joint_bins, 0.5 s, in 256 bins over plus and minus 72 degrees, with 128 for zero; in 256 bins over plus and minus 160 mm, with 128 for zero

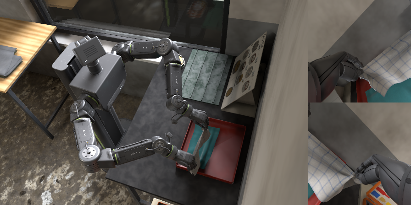R joints 107 50 -110 96 52 -46 64, 665 -226 174, 31 2 -95, 95 5 31, 0, tips 11 39 102, 19 44 106, 1 45 105, -10 39 103, -24 40 92. L joints 112 8 -116 84 55 -63 95, 651 -23 175, 31 2 -95, -95 -5 -31, 0, tips 14 -43 101, 21 -50 105, 3 -40 106, -11 -38 102, -23 -40 92. Torso joints 636. Base. Camera 877 -689 1422, -34 47 -81, 90 42 -14

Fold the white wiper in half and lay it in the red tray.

128 128 128 128 128 128 128 0 128 128 128 128 128 128 128 128 128 128 128 128 128 128 128 128 128 128 128 128 128 128 0 128 128 128 128 128 128 128 128 128 128 128 128 128 128 128 128 149 130 128
